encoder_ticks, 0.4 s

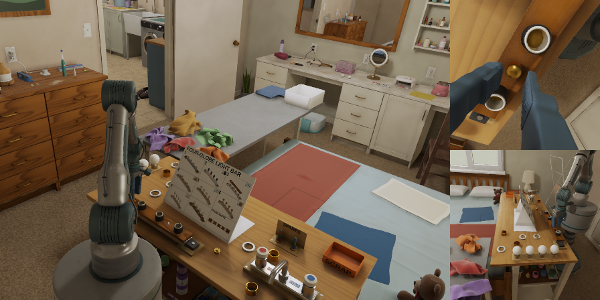R joints -44 32 117 5 36 -67, 352 326 893, -10 -2 -100, -95 -30 10, 31. Torso joints 187. Base. Camera -488 -788 1863, 72 52 -46, 62 -78 7
1549,2411,3374,2102,2463,1281,31,187,0,0,2048

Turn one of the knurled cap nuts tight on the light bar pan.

1532,2420,3372,1991,2458,777,31,187,0,0,2048
